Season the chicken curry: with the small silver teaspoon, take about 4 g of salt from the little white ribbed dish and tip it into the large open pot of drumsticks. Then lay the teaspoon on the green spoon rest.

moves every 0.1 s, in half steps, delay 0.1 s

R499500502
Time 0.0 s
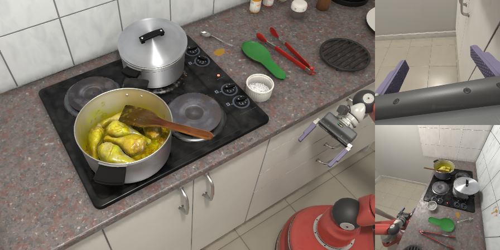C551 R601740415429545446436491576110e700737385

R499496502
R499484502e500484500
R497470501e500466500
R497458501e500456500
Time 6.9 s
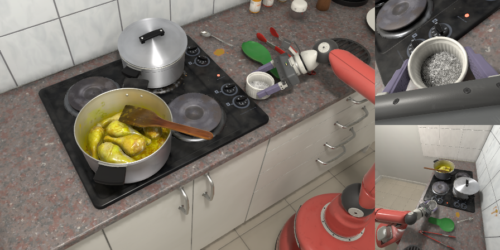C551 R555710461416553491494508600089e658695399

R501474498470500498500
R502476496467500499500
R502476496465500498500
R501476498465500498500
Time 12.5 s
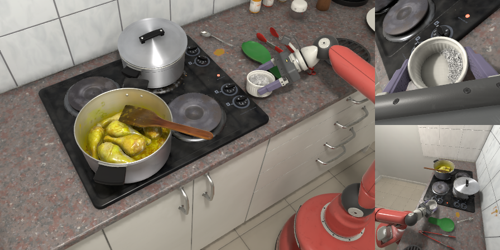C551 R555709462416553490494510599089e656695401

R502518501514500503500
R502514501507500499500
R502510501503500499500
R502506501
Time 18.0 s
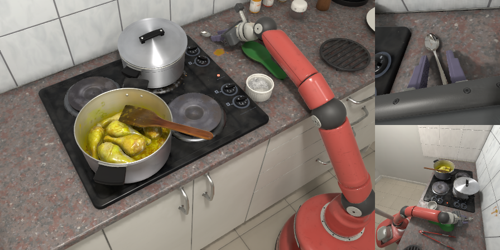C551 R527716533436555554564500577032e610711432

hold
hold
R500500500501500498469
hold
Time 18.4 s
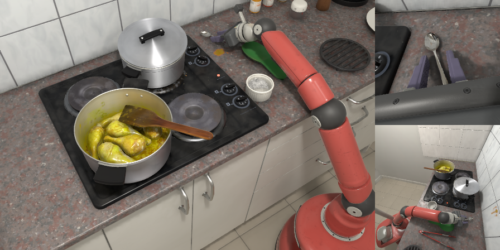C551 R526717533436555554564500577032e609712432

hold
hold
hold
hold
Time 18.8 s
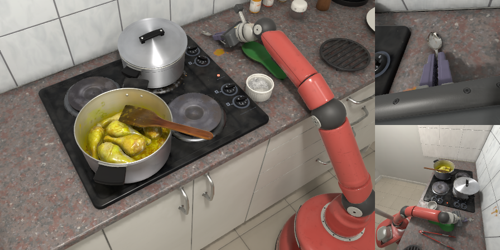C551 R527716533436555554564499577005e609712432

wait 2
R503498499
R506490496
R513478491
R522466484
R530458472499498502500
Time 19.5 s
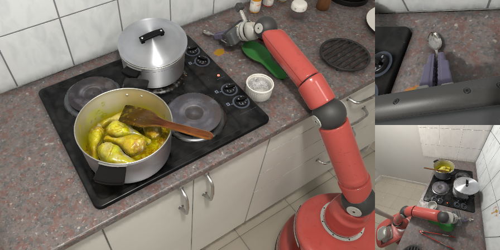C551 R528714532436555554564499577005e610711432

R534454463499494502500
R533458452500488500500
R533464438500482500500
R536470424500474500500
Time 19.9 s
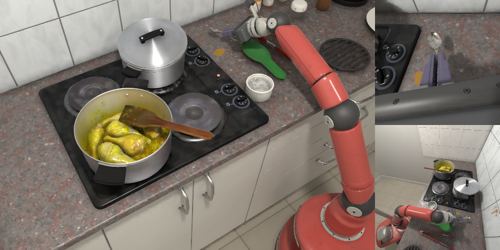C551 R534705523433555550559500581005e616706427

R539474414500468500500
R536478411500464500500
R534482410500464500500
R536486411499464502500
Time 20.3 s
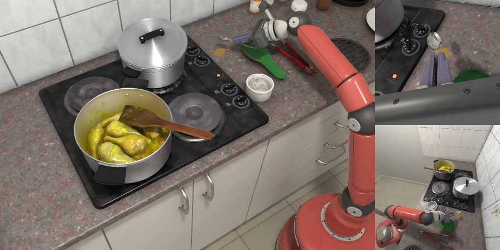C551 R542700505423554532538500592005e629699418

R537488409499464502500
R537492409499464502500
R536496411500464500500
R536498411500464500500
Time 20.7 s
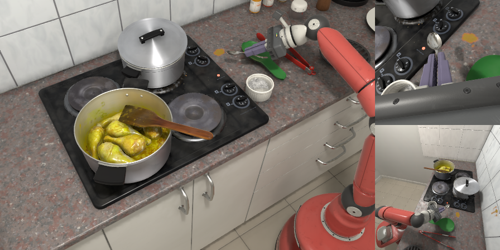C551 R550698485416553511513500599005e641696410

R535500413499464502500
R532506420499466502500
R528514431500472500500
R521520450500480500500
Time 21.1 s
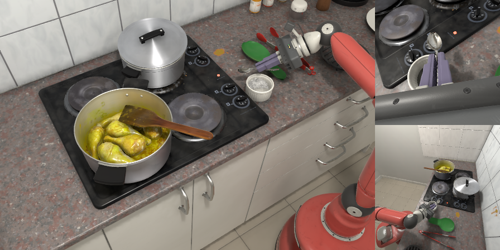C551 R557699467415552490488500599005e650695404

R514524471500488500500
R506524488
R504518497500498500500
R502512501
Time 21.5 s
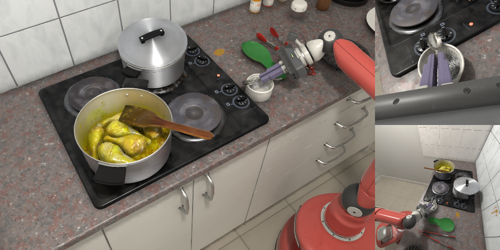C551 R559704462416552483480500598005e654695401

R501506503
hold
hold
R500502500498500499527
hold
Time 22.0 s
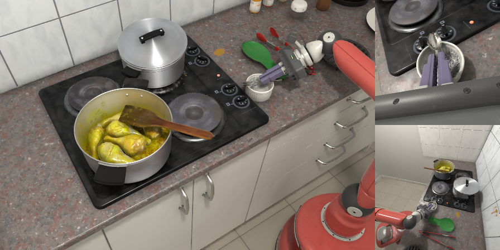C551 R559705462417552483480499598005e655695401

hold
R502498501
hold
hold
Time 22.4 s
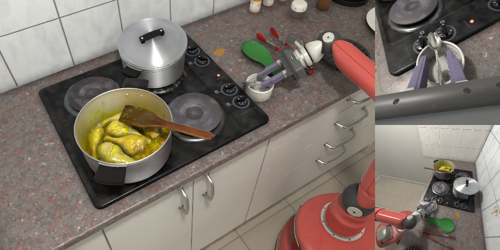C551 R559706462417553483480500598032e654695401

R502496501
R503490499502500501500
R506482501508496502500
R508476502518488505500
R510474503534478508500
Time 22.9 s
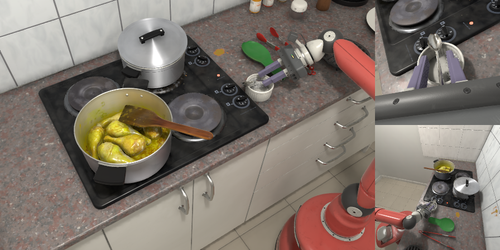C551 R560704462417553483478498598032e654695401

R513476502552468513500
R515480501566460516500
R516484504577452516500
R516488504581450516500
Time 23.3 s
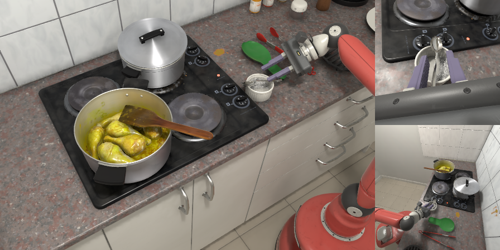C551 R562699462416552483460462583032e654695402

R514494503580450518500
R517496502580450518500
R516498504581450516500
R516502504581450516500
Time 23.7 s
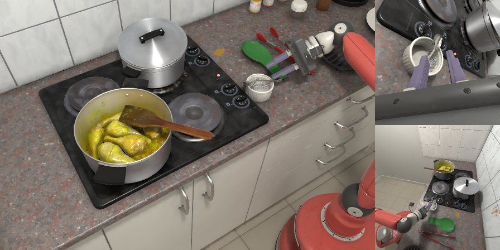C551 R565697463416551483446420528032e655695401

R516504504581450516500
R516506504582450519500
R514508503582450519500
R513510502583450517500
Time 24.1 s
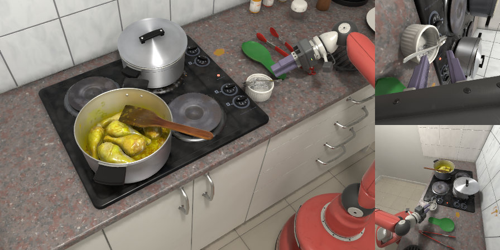C551 R569698464416551483460419458032e657695401

R511514501583450517500
R510516503580452518500
R506516501577454516500
R504514500567460514500
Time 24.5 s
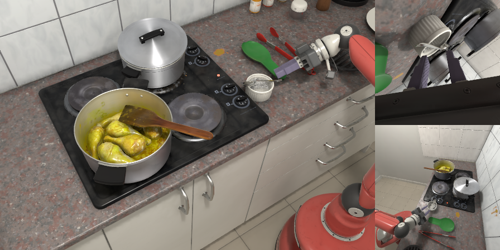C551 R571701464415550482494458410032e660695400

R504512502553468511500
R502514501537480507500
R500516500519490503500
R503518499506496501500
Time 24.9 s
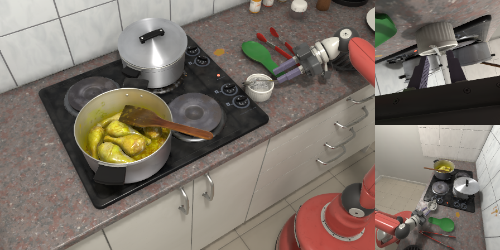C551 R572704464415550483519497402032e661695400

R502520501
R500518500
R500514500
R500508500500500500469
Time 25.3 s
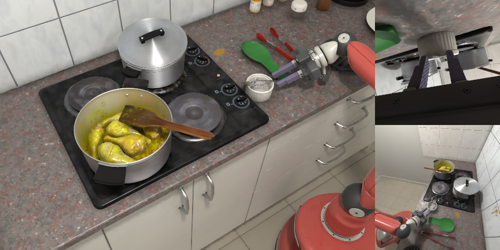C551 R572708464415550482520500402032e662695400

hold
hold
hold
hold
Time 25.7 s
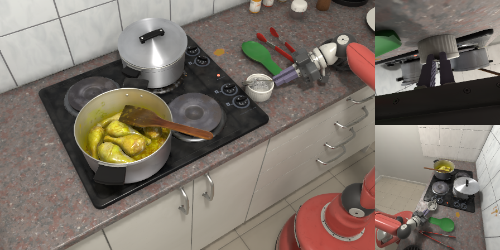C551 R572709464415550482520500402009e662695400

hold
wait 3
Re514504507
Re524504514
Re528504516
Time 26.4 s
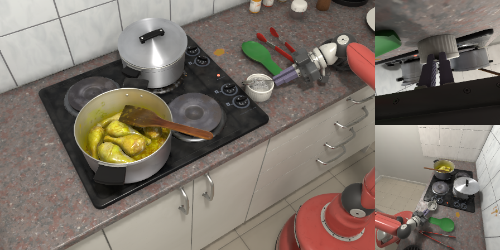C551 R572709464415550482520500402008e663696400

Re528504516
Re529506519
Re529508522
Re533510523
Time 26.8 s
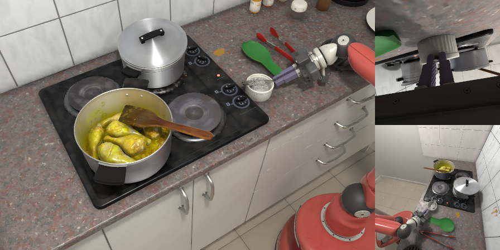C551 R572709464415550482520500402008e669697404

Re534510526
Re535512529
Re535514533
Re536518536
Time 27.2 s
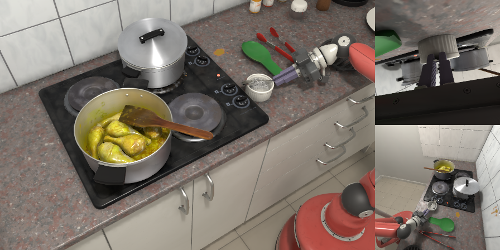C551 R572709464415550482520500402008e676699410

Re535518538
Re532520539
Re531522540
Re530522542
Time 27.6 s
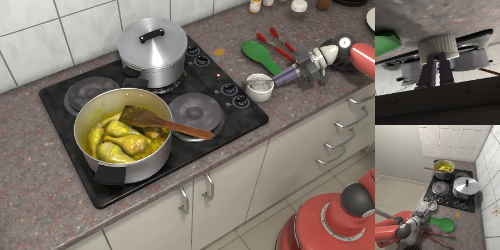C551 R572709464415550482520500402008e683703418

Re528524543
Re525526544
Re520526544
Re518526545
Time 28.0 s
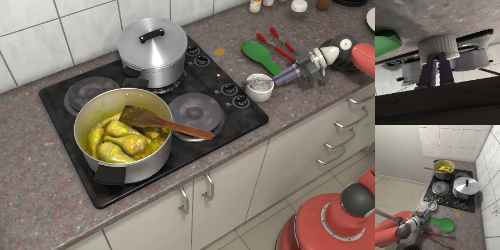C551 R572709464415550482520500402008e689708427

Re515528546
R501496498e512526542
R501490498e503514524
R499482497501502498500
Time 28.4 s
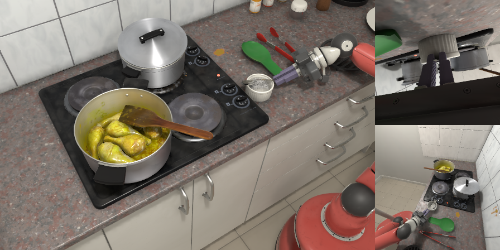C551 R572709465415550482520500402008e692713437

R502476492504508497500
R506472488509514496500
R511476483513522491500
R513480479515528488500
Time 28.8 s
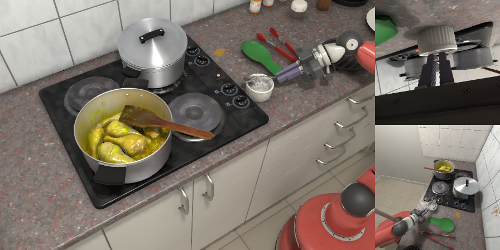C551 R573704463416553491513504401008e691711433

R511484474515530488500
R510488476515530488500
R507488477516530486500
R506488479515530488500
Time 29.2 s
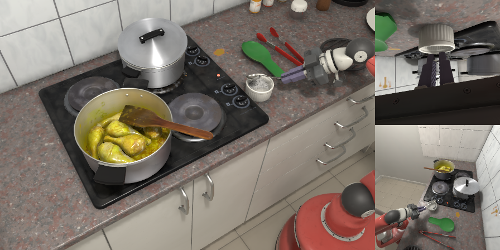C551 R576701458422560516491515402008e691705416

R505490478510530489500
R504492479503530490500
R502494479493532492500
R502494479486532493500
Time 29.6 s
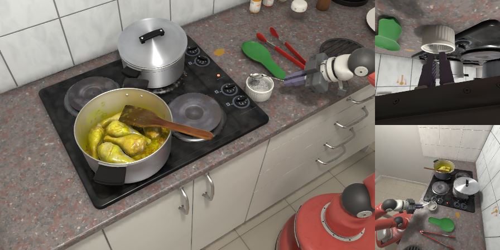C551 R577698453433565536471522407008e687702403

R501494480482532495500
R501494480479530496500
R500492482480530495500
R497492483482530495500
